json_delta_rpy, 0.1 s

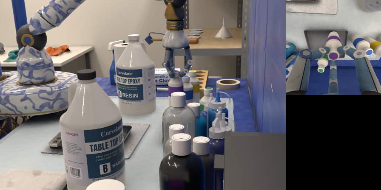R 618 -78 199, -1 -1 -100, 51 86 -1, 22, tips 0 -18 145, 17 10 145, -17 9 145. Base. Camera 758 -1304 503, -20 94 -29, 98 19 -5

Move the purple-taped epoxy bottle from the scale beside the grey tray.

{"arm": {"position": {"x": 3.8, "y": 1.7, "z": -12.3}, "grip": 0.05}}
